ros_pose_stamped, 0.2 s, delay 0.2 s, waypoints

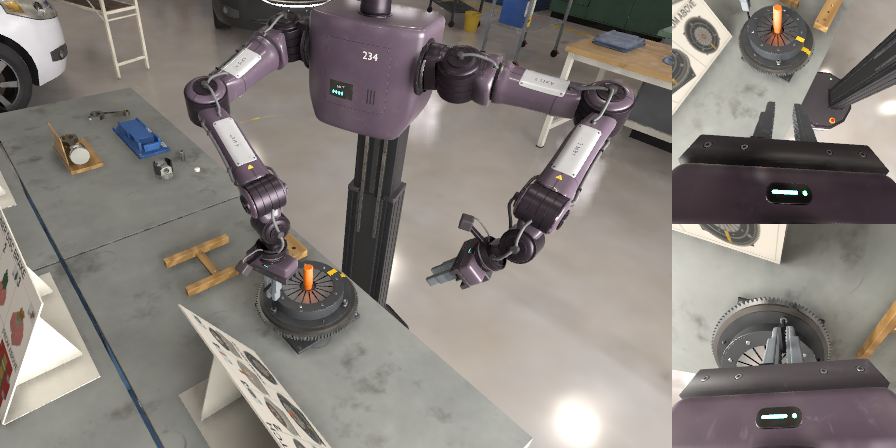R 483 -12 132, -1 0 -100, -5 -100 0, 6. L 359 327 252, 0 -67 -74, -100 0 0, 24. Base. Camera 1138 446 951, -72 -34 -61, -46 89 5
right_pose: {position: {x: 0.4825, y: -0.0123, z: 0.1315}, orientation: {x: 1.000, y: -0.026, z: -0.003, w: 0.000}}
right_gripper: {position: 0.0056}
left_pose: {position: {x: 0.3592, y: 0.3266, z: 0.2519}, orientation: {x: 0.658, y: -0.661, z: 0.255, w: 0.256}}
left_gripper: {position: 0.0238}
base: {forward: 0.0000, left: 0.0000, turn_left: 0.000}

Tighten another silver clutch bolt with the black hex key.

right_pose: {position: {x: 0.4832, y: -0.0124, z: 0.1313}, orientation: {x: 0.886, y: -0.464, z: 0.000, w: 0.002}}
right_gripper: {position: 0.0003}
left_pose: {position: {x: 0.3598, y: 0.3272, z: 0.2510}, orientation: {x: 0.661, y: -0.659, z: 0.253, w: 0.254}}
base: {forward: 0.0003, left: -0.0003, turn_left: 0.000}
